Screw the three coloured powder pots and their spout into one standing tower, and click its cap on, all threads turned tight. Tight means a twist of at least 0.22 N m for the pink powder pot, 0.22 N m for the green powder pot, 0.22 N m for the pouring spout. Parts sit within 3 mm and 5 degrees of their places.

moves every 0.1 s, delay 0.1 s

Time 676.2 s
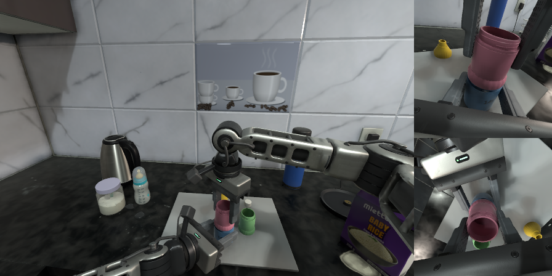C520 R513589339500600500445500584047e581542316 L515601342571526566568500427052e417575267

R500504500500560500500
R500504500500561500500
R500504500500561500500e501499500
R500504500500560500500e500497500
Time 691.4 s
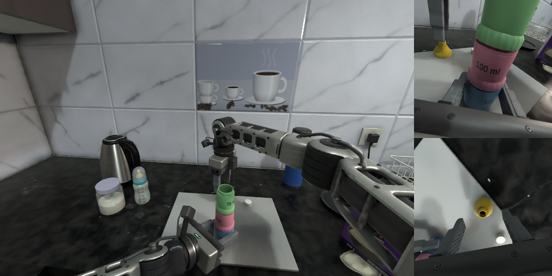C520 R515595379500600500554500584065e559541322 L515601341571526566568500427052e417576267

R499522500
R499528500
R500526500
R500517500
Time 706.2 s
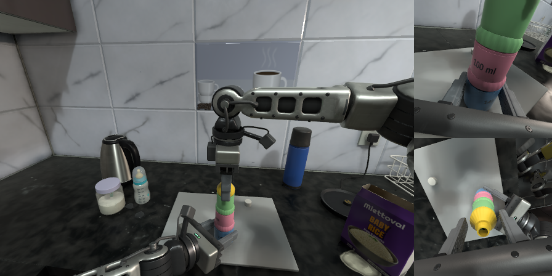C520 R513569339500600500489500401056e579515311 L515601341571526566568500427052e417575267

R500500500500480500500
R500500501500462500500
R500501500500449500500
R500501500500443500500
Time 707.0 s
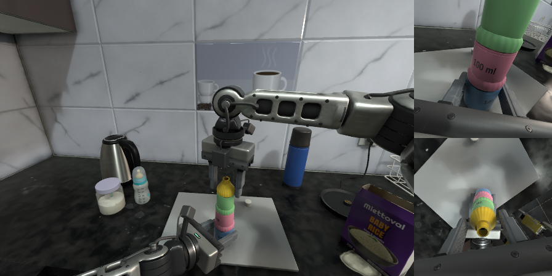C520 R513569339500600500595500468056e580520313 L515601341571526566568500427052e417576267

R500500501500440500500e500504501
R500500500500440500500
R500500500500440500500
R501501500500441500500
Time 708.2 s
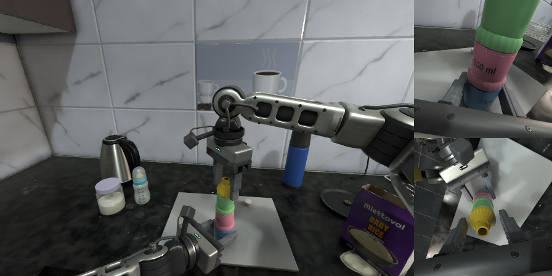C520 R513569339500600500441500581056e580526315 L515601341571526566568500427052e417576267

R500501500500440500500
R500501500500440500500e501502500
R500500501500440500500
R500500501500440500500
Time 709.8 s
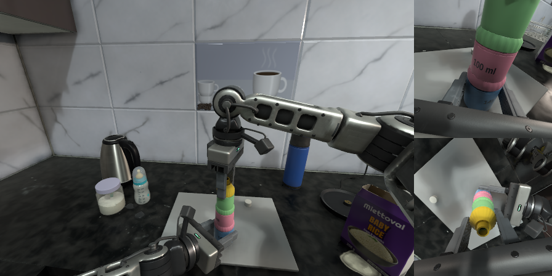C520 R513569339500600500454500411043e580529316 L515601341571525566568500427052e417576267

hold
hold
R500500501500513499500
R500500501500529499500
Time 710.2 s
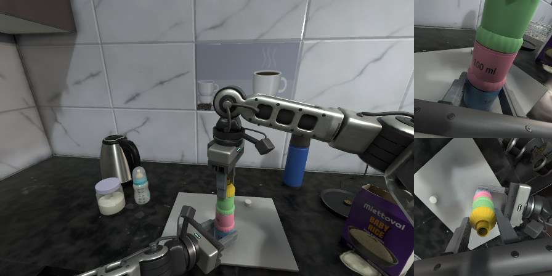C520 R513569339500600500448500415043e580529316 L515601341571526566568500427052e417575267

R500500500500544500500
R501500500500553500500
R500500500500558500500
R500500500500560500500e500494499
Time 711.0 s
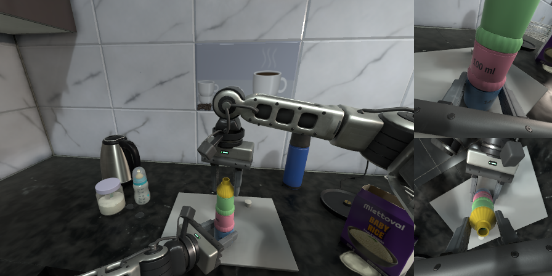C520 R513570339500600500417500556043e580527315 L515601341571525566568500427052e417576267

R500500500500560500500e501494498
R500500500500558500500
R500500500500551500500
R500500501500542500500
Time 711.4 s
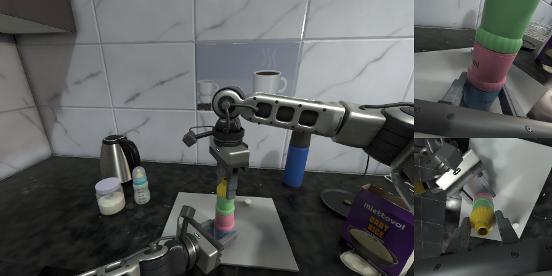C520 R513570339500600500485500599043e580525315 L515601341571525566568500427052e417576267

R500500501500529500500
R500500500500518500500
R500500500500513500500
R500500500500513500500
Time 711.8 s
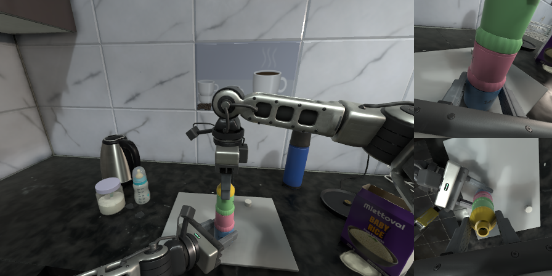C520 R513570339500600500518500598043e580524314 L515601341571525566568500427052e417576267

R500500501500513501500e500496499
R500500501500514500500
R500500500500523500500
R500500500500532500500
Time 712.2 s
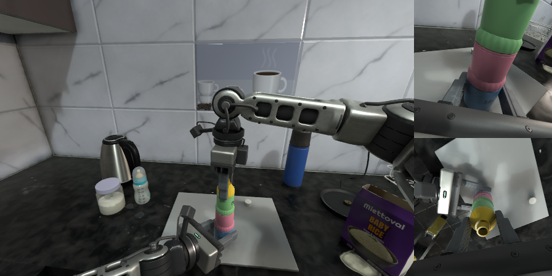C520 R513570339500600500536500593043e580523314 L515601341571526566568500427052e417575267

R500500500500536500500
R500500501500538500500
R500500501501538500500
R500500500501536500500e501494498
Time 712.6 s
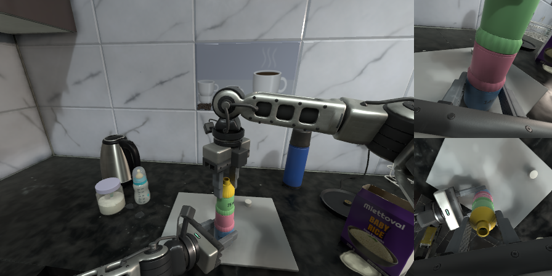C520 R513570339500600500583500556043e580523314 L515601341571526566568500427052e417575267

R500500500500528500500
R500500501500519500500
R500500501500513500500
R500500500500512500500
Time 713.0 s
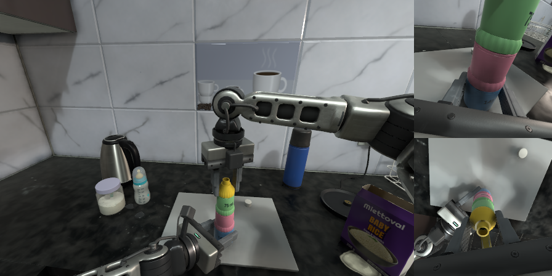C520 R513570339500600500596500527043e580521314 L515601341571526566568500427052e417575267

R500500500500513500500
R500500500500515500500
R500500501500523500500
R500500501500530500500
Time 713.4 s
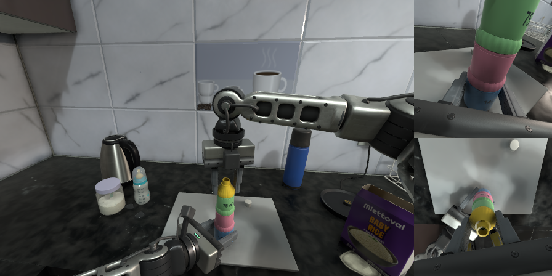C520 R513570339500600500600500508043e580521313 L515601341571526565568500426052e417575267

R500500500500527500500
R500500500500519500500
R500500500500514500500
R500500501500513500500
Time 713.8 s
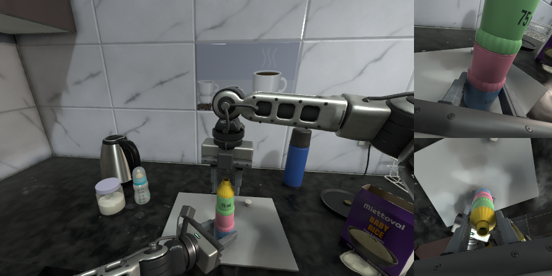C520 R513570339500600500597500474043e580520313 L515601341571526565568500426052e417575267

R500500501500513500500
R500500501500513500500
R500500500500513500500e501495498
R500500500501514500500
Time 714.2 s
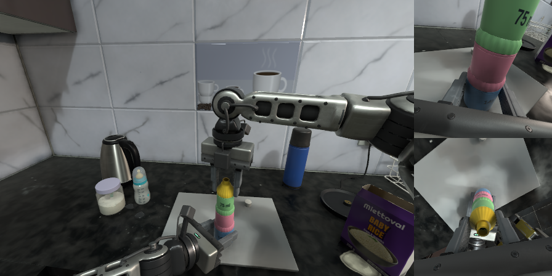C520 R513570339500600500589500455043e580519313 L515601341571526565568500426052e417575267

R500500500501514500500
R500500501500513500500
R500500501500513500500
R500500501500515500500
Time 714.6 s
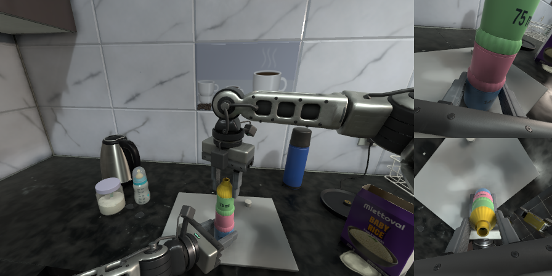C520 R513570339500600500581500441043e580519313 L515601341571526565567500426052e417575267

R500500500500524500500
R500500500500531500500
R500500500500527500500
R500500501500520500500
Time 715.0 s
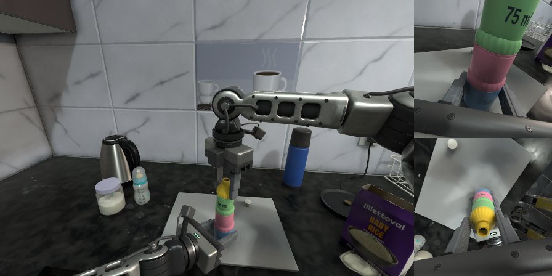C520 R513570339500600500553500415043e580518313 L515601341572526565567500426052e417575267

R501500500500516500500
R500500500500496500500 L500500500500500500500
hold
hold
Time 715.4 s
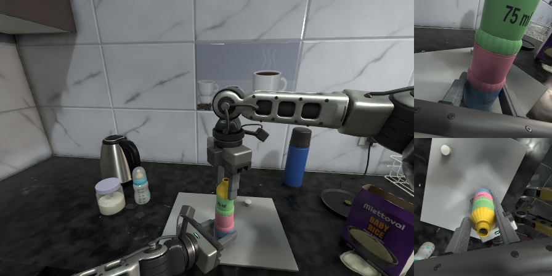C520 R513570339500600500550500414043e580518312 L515601341572526565567500426052e416575267

hold
hold
R500500500500505500500
R500500500500511500500
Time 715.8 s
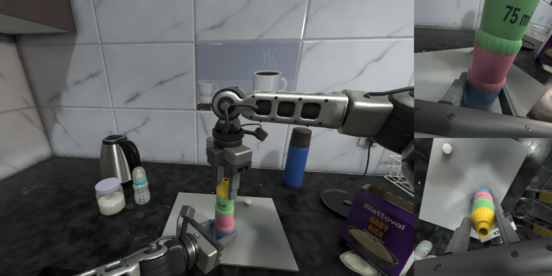C520 R513570339500600500549500413043e580518313 L515601341572525565567500426052e416575267

R500500500500513500500
R500500500500512500500
R500500500500508500500
hold
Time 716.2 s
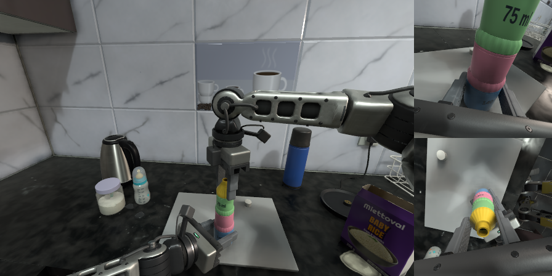C520 R513570339500600500537500407043e580518312 L516601341573525563566500425052e416574267

hold
R500500500500504500500
R500500500500507500500
R500500500500507500500
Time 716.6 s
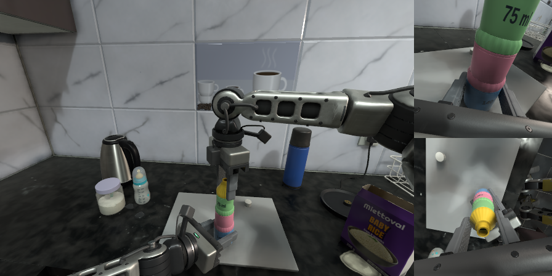C520 R513570339500600500533500406043e580518312 L515601341573525564566500425052e416574267

R500500500500506500500
hold
hold
R500500500500502500523
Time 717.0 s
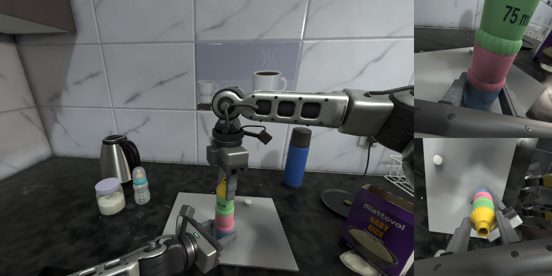C520 R513570339500600500529500404043e580518312 L516601341573525564566500425052e416574267

hold
hold
hold
R500499501500499500500
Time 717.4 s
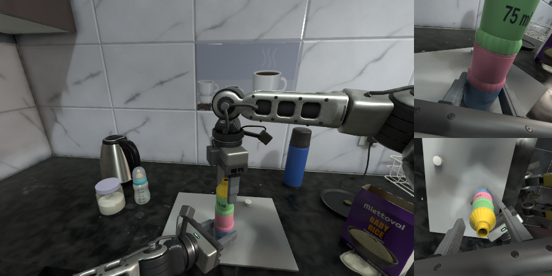C520 R513570339500600500527500404066e580518312 L515601341572525565567500426052e416575267

R500493501501493501500
R500485501503486502495
R502476504506473503500
R505472509509461503496
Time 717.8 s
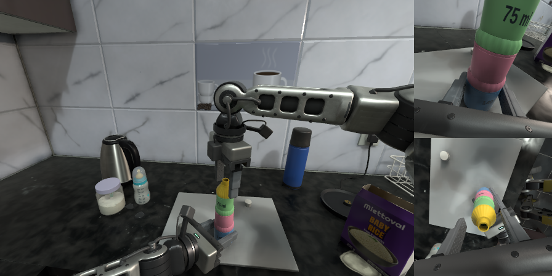C520 R513566339498600503541503409061e581517312 L515601341572525565567500426052e416575267

R513487520512454502500e518503492
R521506530514450500496e523512492
R527520537515449498500e526521492
R529526540516450497496e527523490
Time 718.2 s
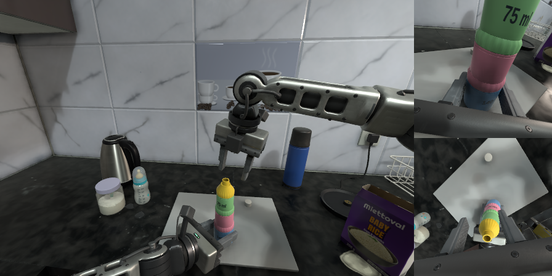C520 R521564351488598518593517467053e590521308 L515601341572525565567500426052e416575267

R530529540518451495500
R529532539519453493500
R525539534517459492500
R520546527514467493497
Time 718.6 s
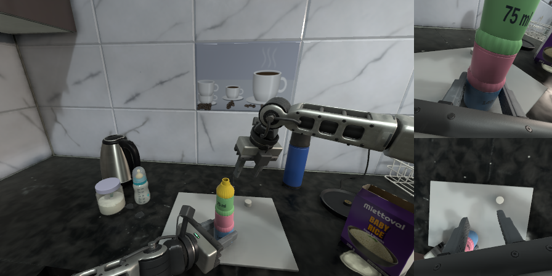C520 R532576366481593530595510529049e598529305 L515601341572525565567500426052e416575267

R513550517509479495500
R506549508505489498500
R502537503502495499500
R501523501e499503501
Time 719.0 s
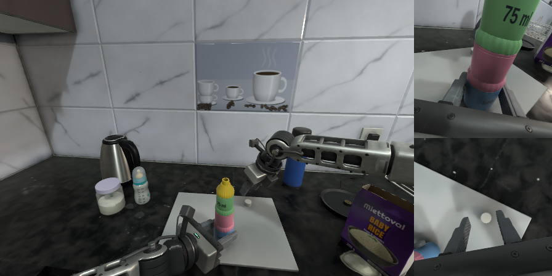C520 R537598372477591535584500555046e601538303 L515601341572525565567500426052e416575267

R500511500
hold
hold
hold
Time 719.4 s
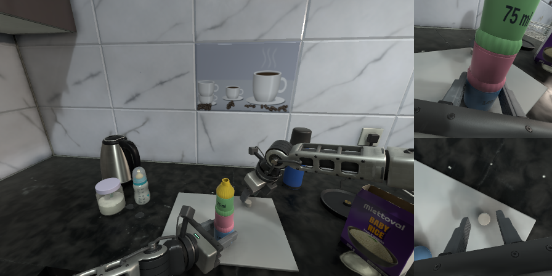C520 R537601372477591535584500555046e601538304 L515602341572525565567500426052e416575267

R499507500
R499514500
R500517500
R500513500
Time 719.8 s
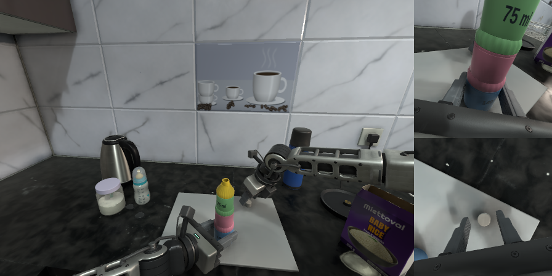C520 R537604372477591535584500555046e600539304 L515602341572525565567500426052e416575267

R501508500
R500503500501500500460
R500500500501500500460
R500500500500500500460
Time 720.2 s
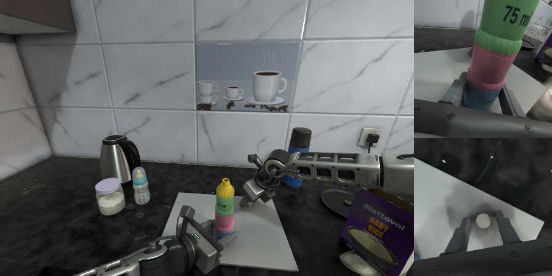C520 R537607372477591536584499555023e600540304 L515602341572525565567500426052e416575267

R500500500500500500490
R500498500500500500490
R500491500500500500490
R500480500
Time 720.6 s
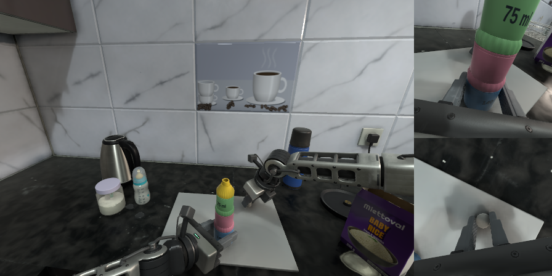C520 R537607372477591536584499555023e600540304 L515602341572525565567500426052e416575267

R500463500500501500500
R500448500499502500500
R500439500499503500500e501481497
R500436500500503500500e498479499
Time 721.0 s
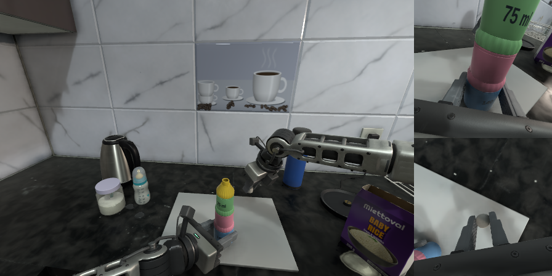C520 R537586372478591536585500553023e601534303 L515601341572525565567500426052e416575267

R499435499500503500500e496480500
R497437496500504500500e494480501
R487447483500505500500
R476459469500505500500
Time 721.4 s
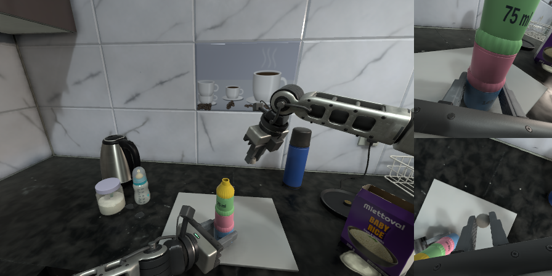C520 R536562371480590537587500548023e600527303 L515601341572525565567500426052e416575267

R467477457500504500500
R464492451500503500500
R463500450499503500500
R466502454499503500500e485486506
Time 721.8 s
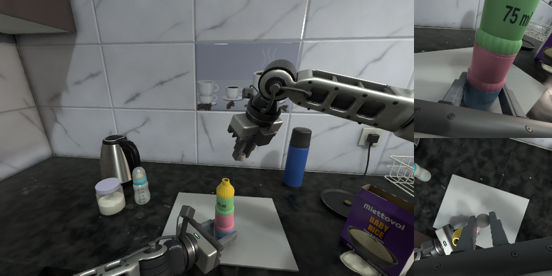C520 R522553352482590539590499543023e597522303 L515601341572525565567500426052e416575267

R475506467499502500500
R485508480
R493507492
R498503498
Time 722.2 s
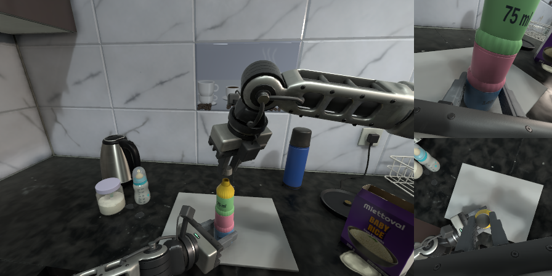C520 R512556340483591539591499541023e592518306 L515601341572525565567500426052e416575267

R500501500500501500500
hold
hold
R500505500
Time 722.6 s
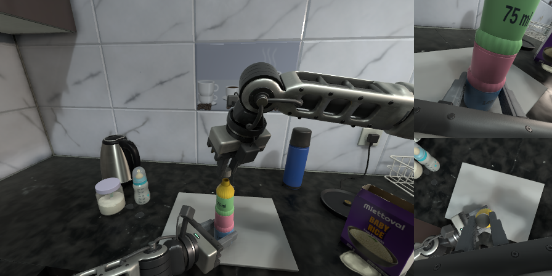C520 R512556339484591539592499540023e592518306 L515601341572525565567500426052e416575267

R500511500
R501514500
R501513500
R500512500
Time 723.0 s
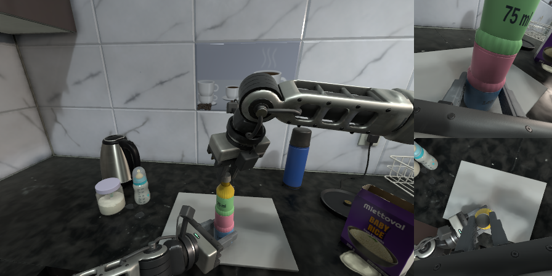C520 R512561339484591539592499540023e592520306 L515601341572525565567500426052e416575267

R499511500
R500511500
R500514500
hold
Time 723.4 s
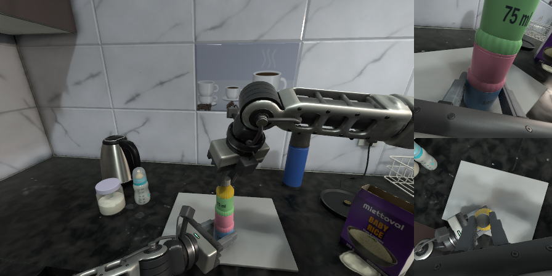C520 R512562340483590541592499540023e593521307 L515602342572525565567500426052e416575267

hold
R500510500
R500507500
R500504500
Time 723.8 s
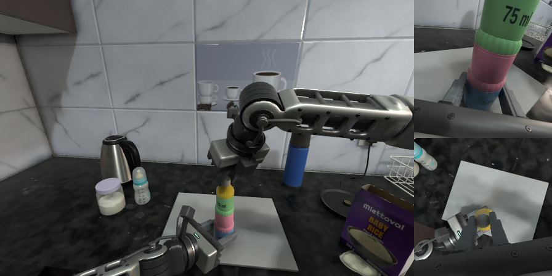C520 R512562340483590540592499540023e593521307 L515601342572525565567500426052e417575267

R500502499
R500501499
R500501499499499500529 L500500500500500500524
hold
